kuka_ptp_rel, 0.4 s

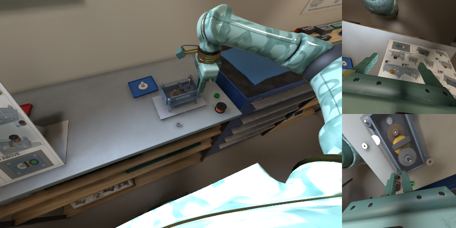R joints 86 55 -70 112 128 -124 -156, 474 -264 928, 0 0 -100, 97 -26 0, 16. L joints 147 68 -108 115 164 -132 95, 402 337 1105, 0 -1 -100, 1 100 -1, 110. Torso joints 255. Base. Head -21 55. Camera 169 -26 1278, 53 -21 -82, -36 -93 0

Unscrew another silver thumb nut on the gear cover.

R: PTP_REL {A1 4.25, A2 0.56, A3 -5.38, A4 -0.11, A5 -0.77, A6 4.05, A7 28.58}
R: GRIP(31.5)
L: PTP_REL {A1 -0.05, A2 0.00, A3 0.00, A4 -0.06, A5 -0.04, A6 0.01, A7 -0.07}
